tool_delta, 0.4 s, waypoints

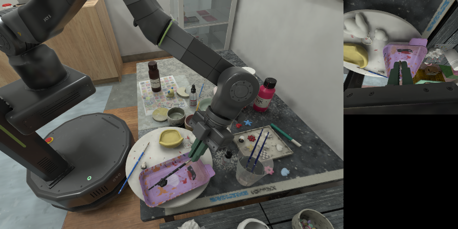R 35 422 250, -43 86 -26, 51 0 -86, 5. Camera 548, -5 71 71, 100 7 0

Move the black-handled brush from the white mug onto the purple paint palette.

R504514513512491518495
